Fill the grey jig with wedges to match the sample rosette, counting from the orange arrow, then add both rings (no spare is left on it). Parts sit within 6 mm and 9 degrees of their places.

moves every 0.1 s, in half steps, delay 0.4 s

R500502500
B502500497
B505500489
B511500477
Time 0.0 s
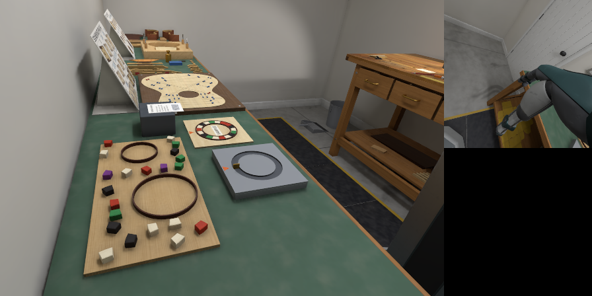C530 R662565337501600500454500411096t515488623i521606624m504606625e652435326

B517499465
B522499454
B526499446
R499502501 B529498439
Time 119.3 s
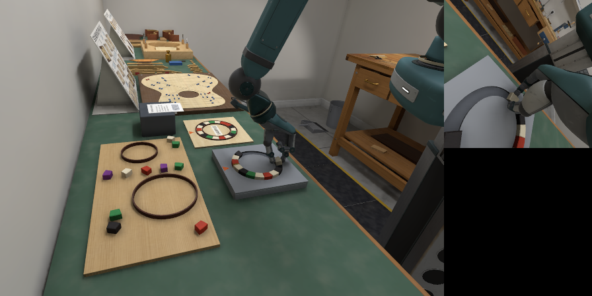C530 R546598402505598483596500529006t515532624i515562625m507543573e558468402

Rt500498500i500501500
Rt500496500i500503500
hold
hold
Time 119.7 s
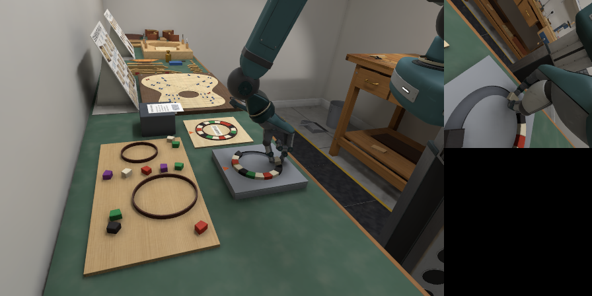C530 R545598402505598483596500529004t515533624i516563625m507543569e558469402

hold
Rt500498500m500500501
Rm500500502
hold
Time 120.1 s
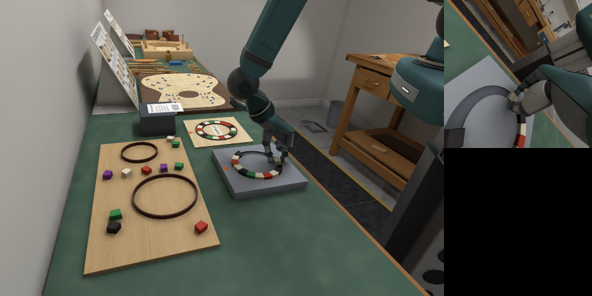C530 R545598402505598483596500529009t515530624i515565625m507543571e558469402

Rm499500502
hold
hold
Rm500501501
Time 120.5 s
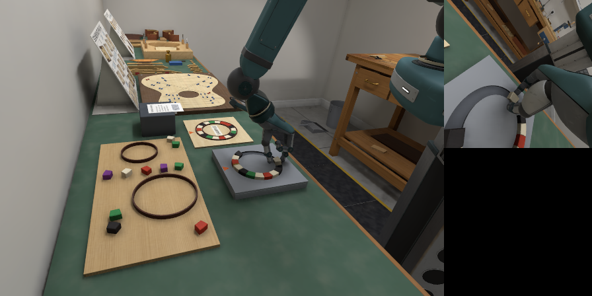C530 R545598402505598483596500529011t515528624i515566625m507543572e558469402

hold
hold
R504502501
R506502503
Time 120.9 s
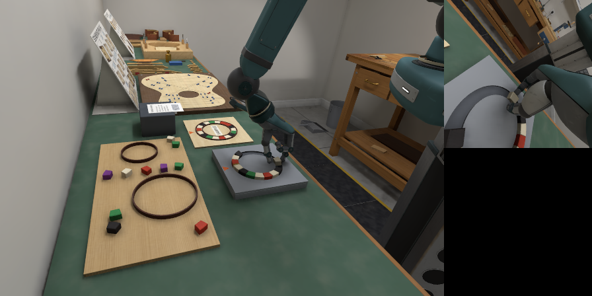C530 R545598402505598483596500529012t515528624i515566625m506543574e558469402

hold
hold
hold
R500484500t500495500i500505500
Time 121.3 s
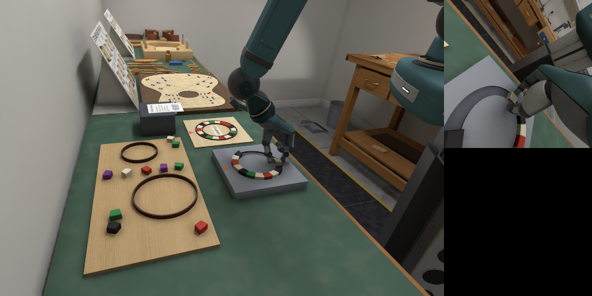C530 R546598402505598483596500529012t515528624i515566625m506544574e558468402

R497468500494494503500
R486468500483480512500
R472476501471464519500
R462486502464450526500
R456494502462440531500
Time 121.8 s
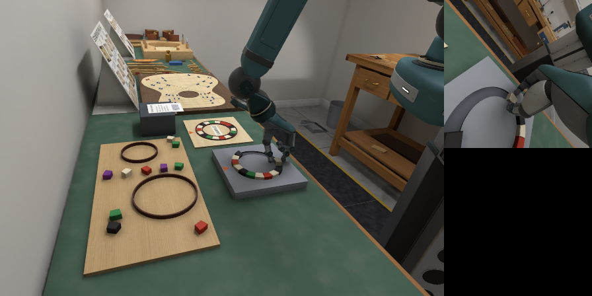C530 R546597402505598483596500529013t515527624i515567625m506544574e559467402

R453498500465434533500
R450500500470430535500
R449502498475428535500
R448502497481426534500
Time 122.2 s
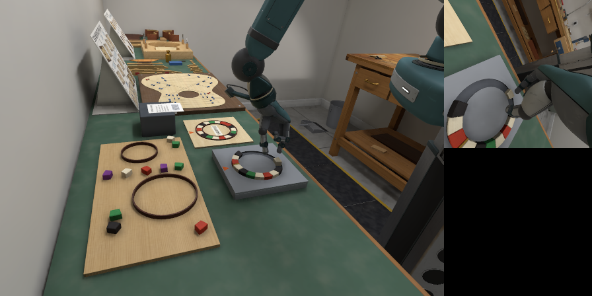C530 R540591402499593464585520549019t515523624i515571625m506544575e563459404

R449502495484424534500
R448502494489422534500
R448502494495420534500
R447502491499418535500
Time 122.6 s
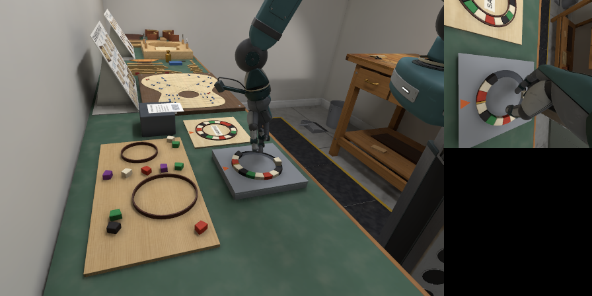C530 R529590401502582443542551575019t515523624i515571625m506544575e566456407

R449500490505418535500
R450498488511418535500
R450500488516416535500
R450500486519416535500
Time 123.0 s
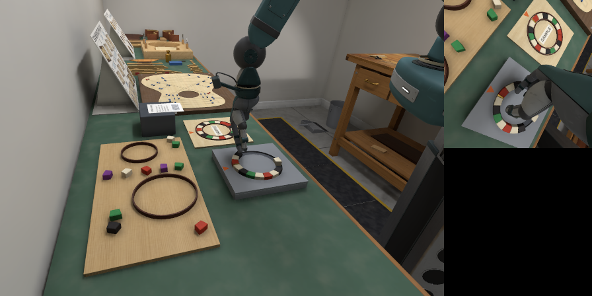C530 R519590400517579442481561577019t515523624i515571625m506544575e565456408

R452500484525418535500
R454500484529420536500
R457502484532422536500
R460504484538424536500
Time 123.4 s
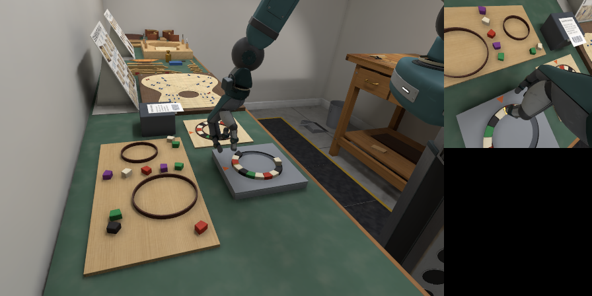C530 R507590398526590466421540545019t515523624i515571625m506544575e565457406

R460504484542426537500
R460506484545428537500
R461510485548434537500
R463514487550438537500
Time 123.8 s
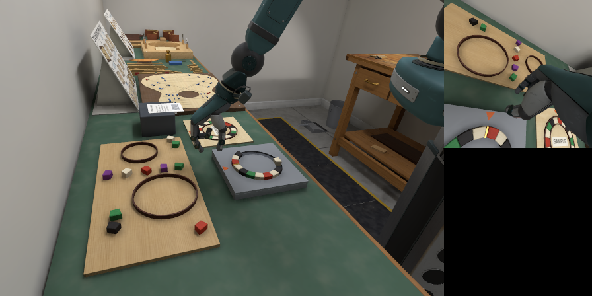C530 R497589397515599496401515502019t515523624i515571625m506544575e564459404

R469518489549446536500
R474522492543458530500
R483526495530472521500
R490526496519484512500
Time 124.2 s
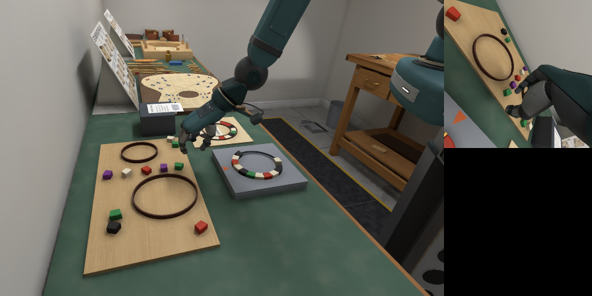C530 R487590395481594529412497452019t515523624i515571625m506544575e561463400

R496518499
hold
hold
hold
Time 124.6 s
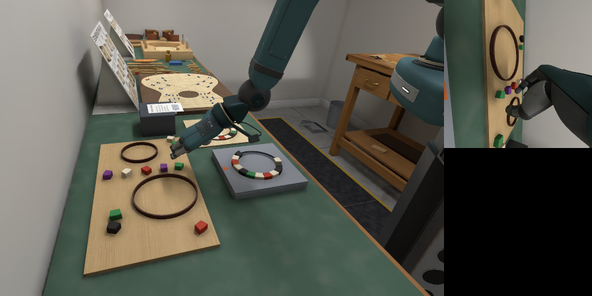C530 R480593394451575544433499426019t515523624i515571625m506544575e557471398

R500514497
R501524496
R501524496500500503500
R501520499
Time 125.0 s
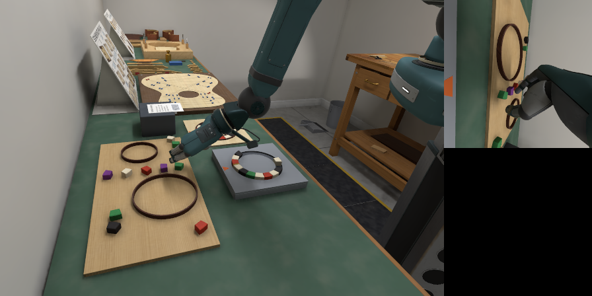C530 R480595394448572545435500424019t515523624i515571625m506544575e556474397

R503516500500500500500
R500510500t500505500i499495500
hold
R500504500i500495500
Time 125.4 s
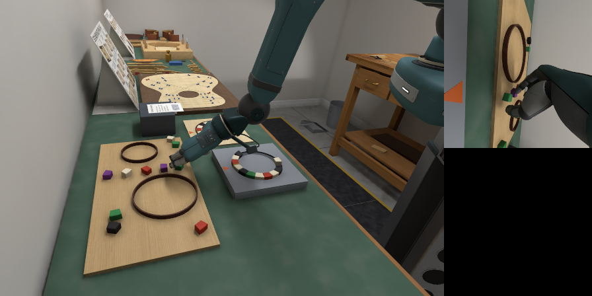C530 R480599393447572545435499424019t515523624i515571625m506544575e555477397

Rt500504500i500494500
Rt500503500i500494500
Rt500503500i500494500
Rt500503500i501494500
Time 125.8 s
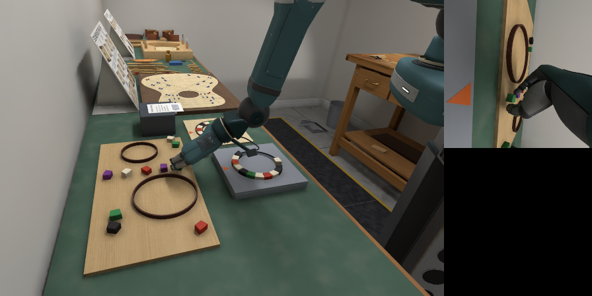C530 R480601393447572545435500424014t515527624i515567626m506544574e555478397

Rt500504500i501494500
Rt501502499i501496498m500500499
Rt501506498i501493497m500500497
R499502501496504496500
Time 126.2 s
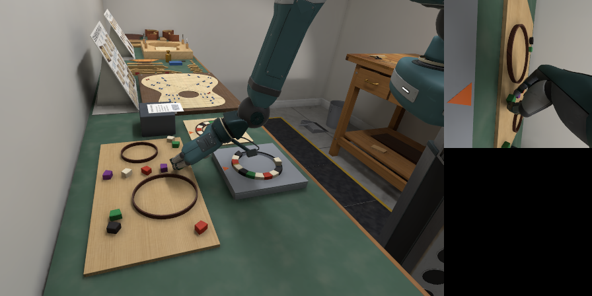C530 R480601393447572545435500424008t515530624i515561626m506544574e555479397

R494500503477522478500t501508498i501493498m500500497
R490500504458542460500m500500497
R490500504451554459500m500500497
R492500503453556469500
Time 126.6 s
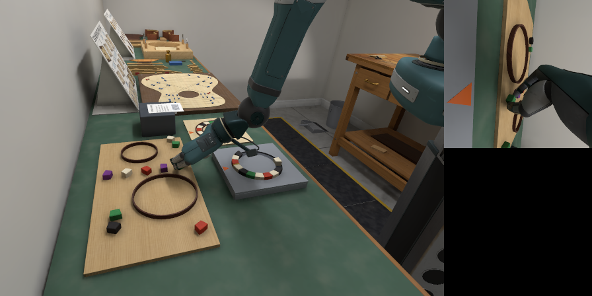C530 R480601393447572545435500424006t515530624i516559625m506544573e555479397

R493500504456556477500m500500497
R494496506461552482500
R499482504477532492500
R506464503m500500497
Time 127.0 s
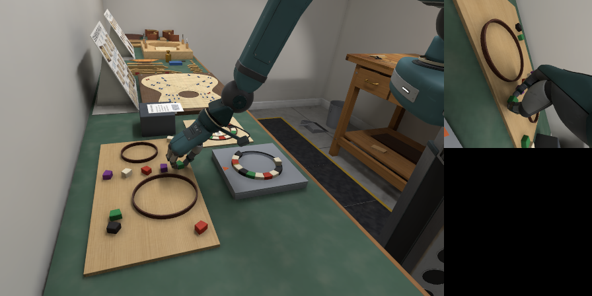C530 R479601393484595528412499453006t515530624i516559625m506544569e556475399

R535452501
R568450501501498499500
R603468502
R626488501501496499500
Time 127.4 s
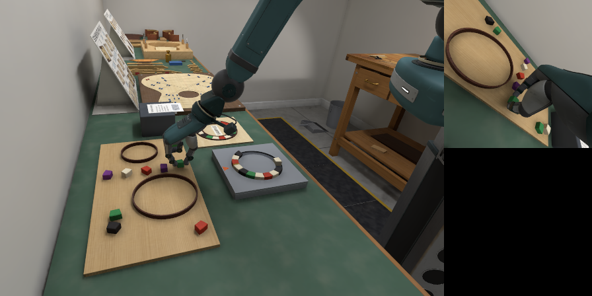C530 R479599394497599512403500477006t515530624i516559625m506544567e556474401

R637498501501496499500
R639502503503494497500
R639504503503494497500
R636506503
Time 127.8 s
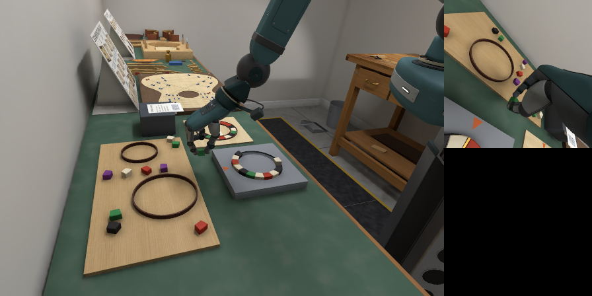C530 R496590394497599513403500476006t515531624i516559625m506544565e563460401

R622508503501496499500
R603512502503494497500
R571520501
R538524501
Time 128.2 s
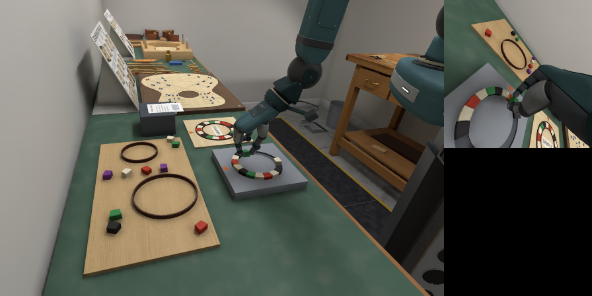C530 R526589394497599514404501472006t515531624i516559625m506544565e570451400

R516518501
hold
hold
hold
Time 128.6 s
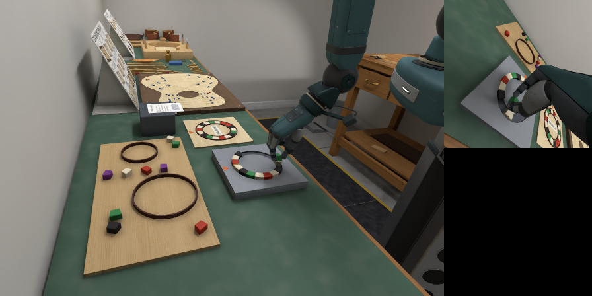C530 R545592395497599515405502470006t515531624i516559625m506544565e570451399

R503506494503492506500
R505510491506486511500
R506514494
R501516499
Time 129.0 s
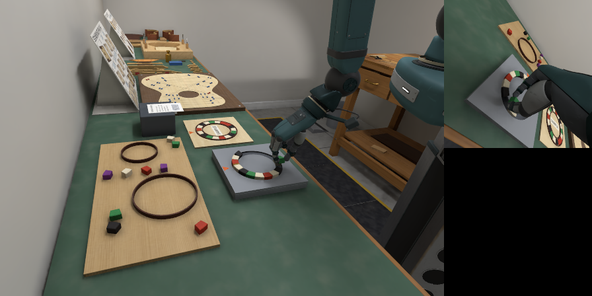C530 R546593395498599515405502470006t515531624i516559625m506544565e568453399

R502514507501498501500
R502508513503498503500
R503508517504500501500
R502508518504500501500
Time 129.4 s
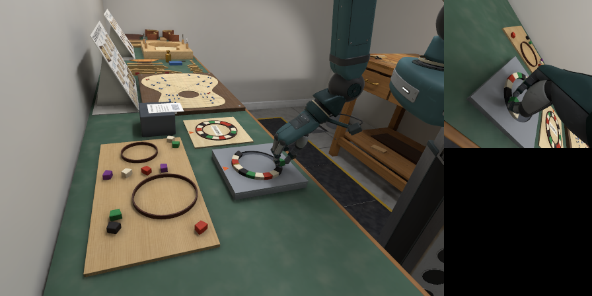C530 R547595394492598517407499464006t515531624i516559625m506544565e566456398

R499506518504500501500
R499502518504500501500
R498502517504500501500
R498502517504500501500
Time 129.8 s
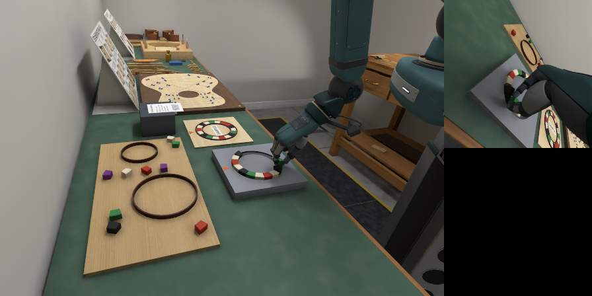C530 R547596397490598520407498463006t515531624i516559625m506544565e565458399

R495502517503500503500
R493502516503500503500
R496502510
R499504504
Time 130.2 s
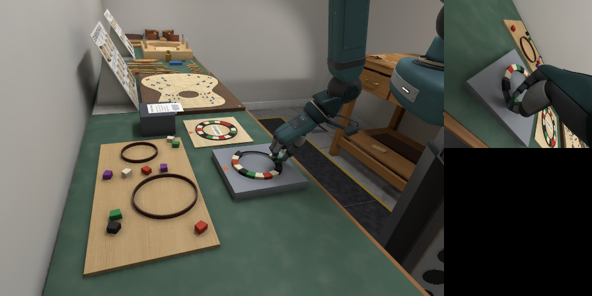C530 R547597400489597523407498463006t515531624i516559625m506544565e564459401

R501508501500500500500
R501512501t501506499i501496499
Rt500502500i500499500
Rt500499500i500501500
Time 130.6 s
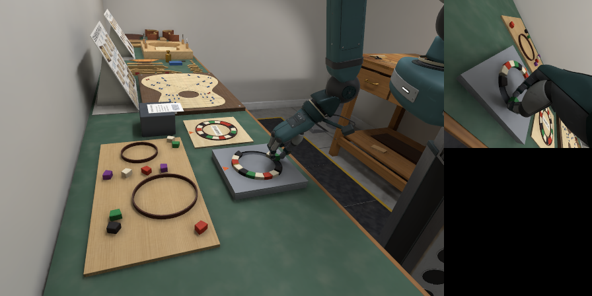C530 R546597403488596524407498463006t515531624i516559625m506544565e563459403

Rt500496500i500503500
Rt500496500i500503500
hold
Rt500500499i499504500m500499503
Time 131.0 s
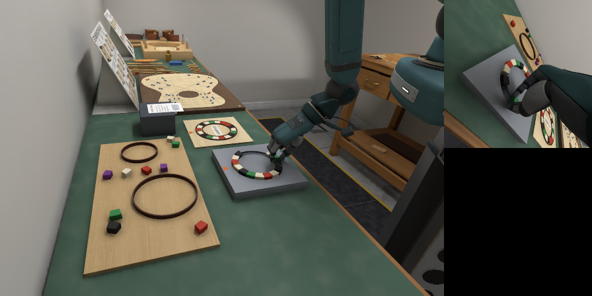C530 R546598403488596525407498463007t515530624i516560626m506544565e562461404

Rt500501500m500499505
Ri499503500m500500504
Rm500500502
Rm500500502
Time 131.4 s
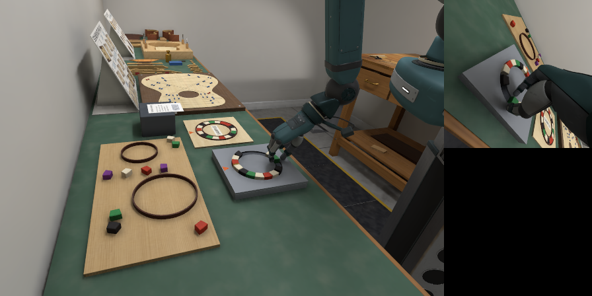C530 R546598403488596525407498463012t515527624i516563626m506544565e562461404

Rm500500502
Rm500500502
Rm500500502
Rm500500502
R500500500t500496500i500503500m500500502
R497484500m500500502
R490468504500502500500i500503500m500500502
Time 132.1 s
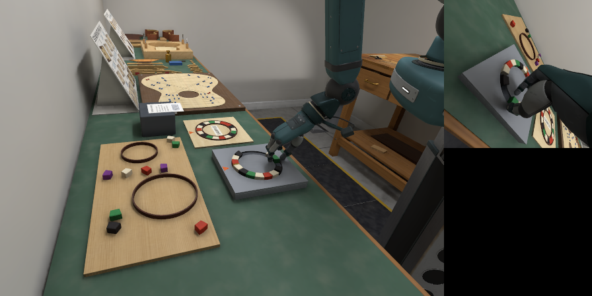C530 R546598403488596525407498463012t515528624i515566626m507543571e563461404

R461464515496512499500
R427470527490522499500
R396482539486528497500
R378494547484530496500
R372498550484530496500
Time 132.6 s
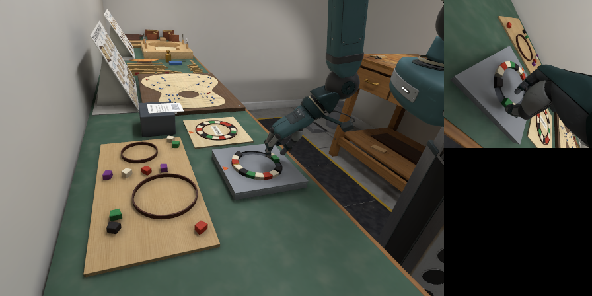C530 R544593404488596524406498465017t515524624i515569626m507543574e565456404

R371500551484530499500
R372500550484528499500
R372500550484528499500
R372502550484528502500
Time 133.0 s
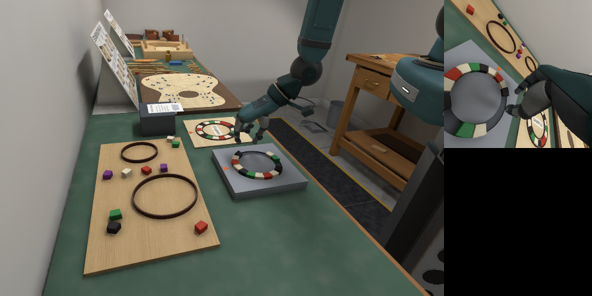C530 R521590412495599516401497485018t515524624i515570626m507543574e569452409

R375504549484526502500
R391512545487522502500
R410520536490518502500
R443528523493512502500
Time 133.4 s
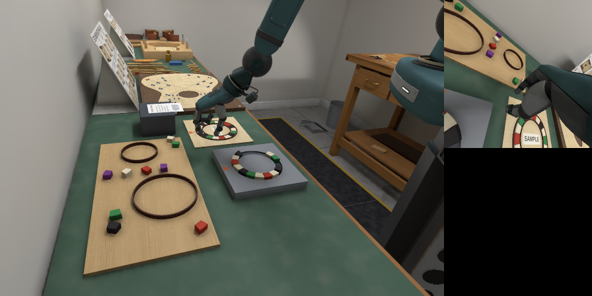C530 R493589421499600504400499507018t515524624i515570626m507543574e564459415

R472532512
R492524506499502501500
hold
hold
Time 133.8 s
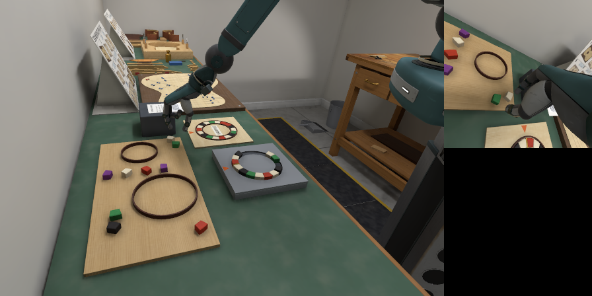C530 R471592429499600495403500523018t515524624i515570626m507543574e558472419

hold
R496508499507490501500
R491514497513480498500
R490514499514478497500
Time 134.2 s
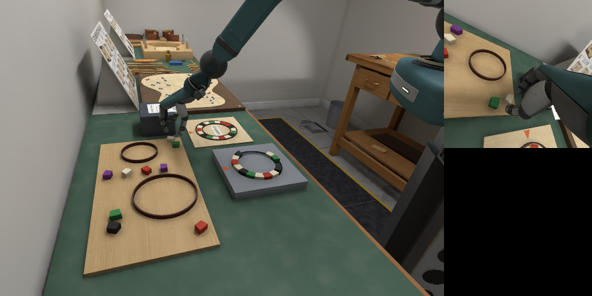C530 R469596430499600494403500525018t515524624i515570626m507543574e556477420

R493514499513482498500
R496516499508488500500
R499518499
R499516499
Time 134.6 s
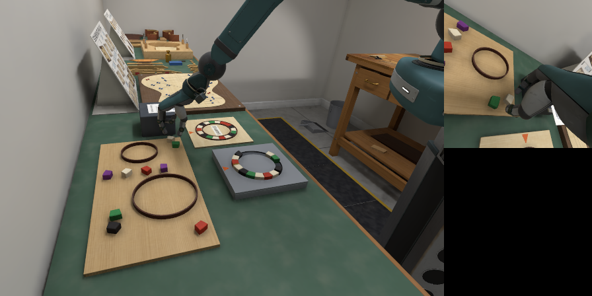C530 R468597431500600502401500514018t515524624i515570626m507543574e555480420

R500512500t500506500i500494500
hold
Ri500494500
Rt500504500i501493500
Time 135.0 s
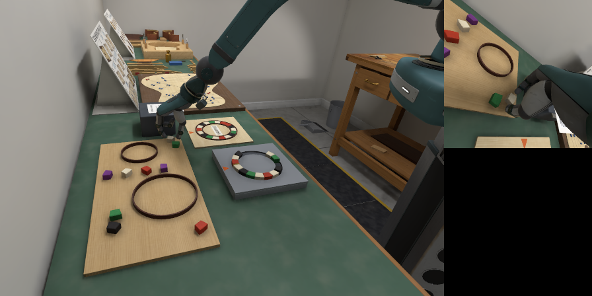C530 R467600430500600506400500509018t515524624i515570626m507543574e554482419

Rt500504500i501495500
Rt500503499i500496498
R501502499503496500500t500505498i500494497m500500497
R501504496514480500500
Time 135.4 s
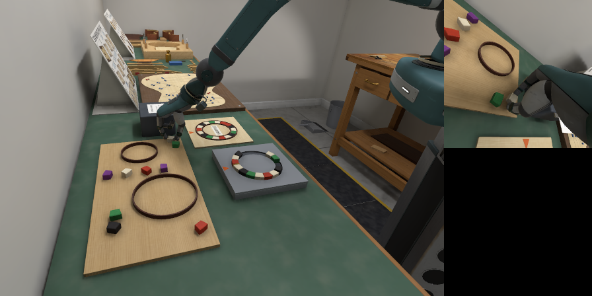C530 R467601430500600506400500509010t515529624i515564626m507543574e554483419

R500506494527462501500t500508498i501492498m500500497
R501506493535454503500t501509498i501493499m500500497
R504504493538452506500m500500497
R507506493541452512500i501492499m500500497
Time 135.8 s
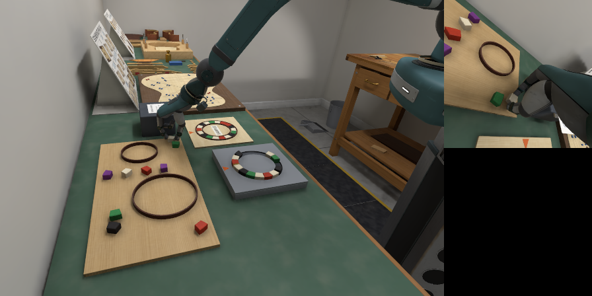C530 R467601430500600508400500506009t515529624i515562625m507543573e554483419

R507508493546452516500i501492498m500500497
R508510494551452524500m500500497
R510510493554456530500t500505499i501494498
R507508496536472520500t500502500i500498500m500500501
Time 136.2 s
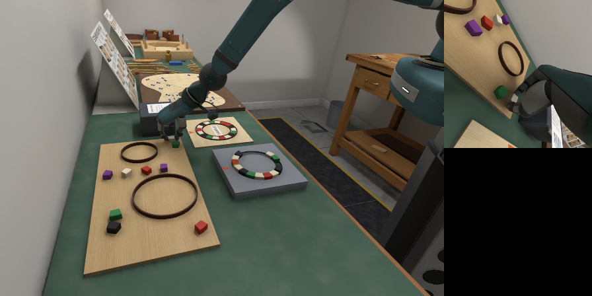C530 R467601430489594533404499471008t515530624i515562626m507543569e554482417

R503504500t500499500i500502500m500500502
Rt500497500i499504500
Rt500495500i499505500
Rt500493500i500508500m500500502
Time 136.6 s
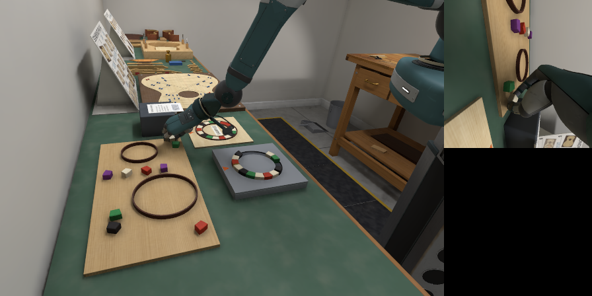C530 R468602429459573555419500441007t515530624i515561626m507543566e553484415

Rt500497500i500505500
Rm499500502
Rm499500502
Rm500500502
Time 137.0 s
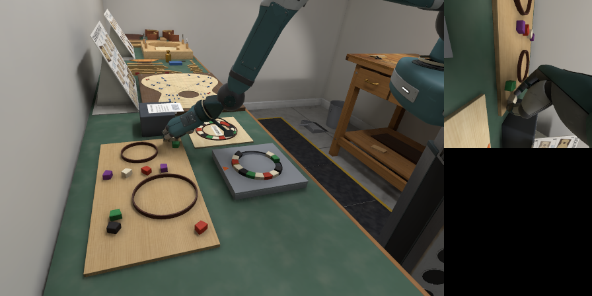C530 R468602429458571556420500440013t515526624i515566626m507544568e553484415

R500500500t500501500i500499499m500500502
R500490500496504502500m500500502
R499478501487508499500m500500502
R497474503472522495500m500500502
R496476504453538491500
R497482506440550490500
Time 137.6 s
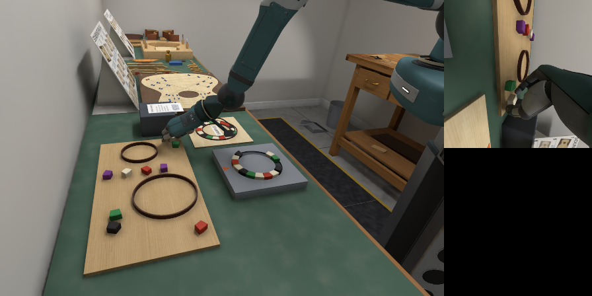C530 R468602429458571556420500440017t515524624i515570626m507543572e553484415

R497486506433558489500
R497490506432564490500
R500496506435566490500
R503500506443562490500
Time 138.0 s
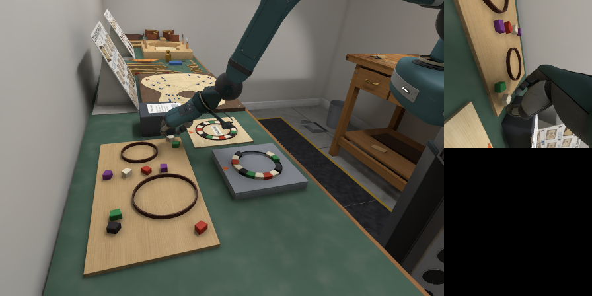C530 R468597429469583546411492455016t515525624i515569625m506543574e554479416

R502500504453554491500
R502502504467540494500
R502504504479526496500
R502504504490514499500
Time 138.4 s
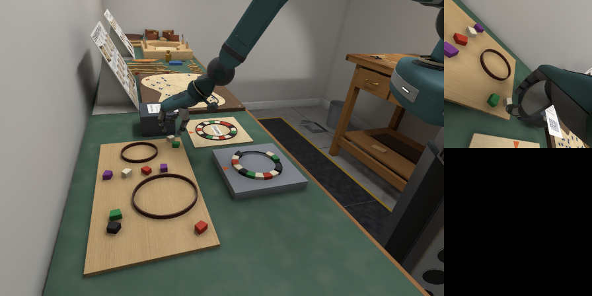C530 R469595429489599509401488505016t515525624i515569625m506543574e556476419

R501502501
R500502500500500500500
hold
R499504501t500499500
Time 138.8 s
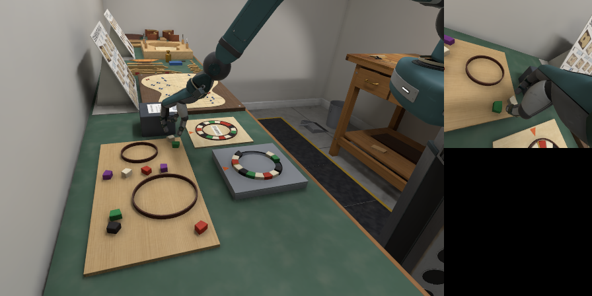C530 R469595429493599485407499537016t515525624i515569625m506543574e556477420

R493512507
R488522513500502500500
R489524512
R496520504
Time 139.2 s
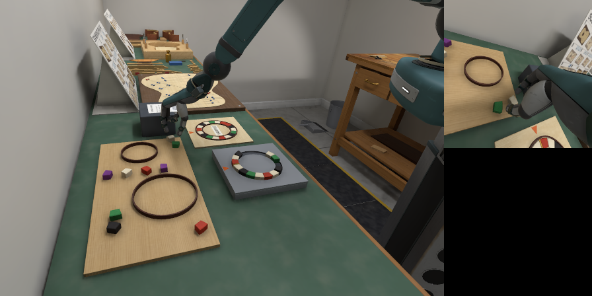C530 R469595429493598484408500539016t515525624i515569625m506543574e556477420

R500514500
R500510500t500505500i500496500
hold
hold
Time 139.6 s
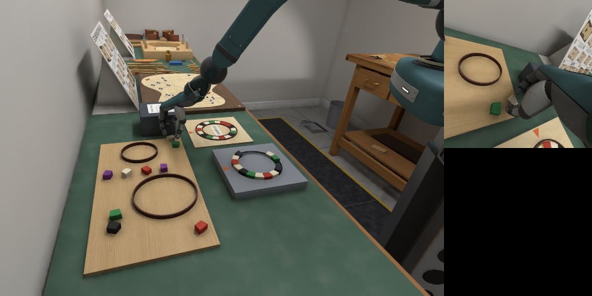C530 R467599431493598484408500540017t515524624i515569625m506543574e555481421

R500502500t500504500i500496500
Rt500504500i500496500
Rt500504500i500496500
Rt500504500i500496500
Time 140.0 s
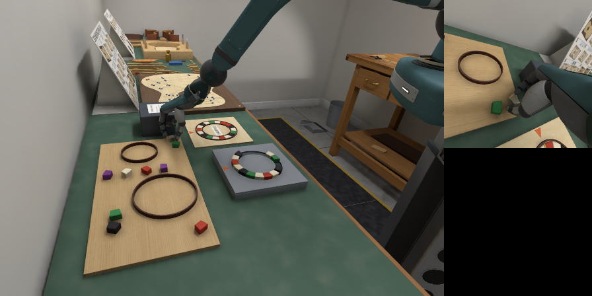C530 R467600431493598484408500540012t515528624i515566625m506543574e554482421

Rt500501500i500499500
Rt500504499i501496499m500500499
Rt500506498i501494498m500500497
R500502500503496500500t500507498i501493498
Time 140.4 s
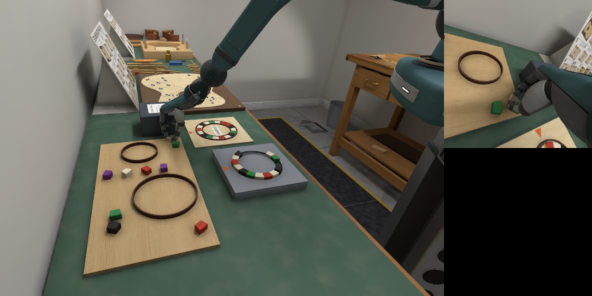C530 R467600431493598484408500540006t515532625i515563626m506543574e554482421

R500504497517476494500m500500497
R497506494531456491500t501506498m500500497
R498506493538446492500m500500497
R500506492541444495500m500500497
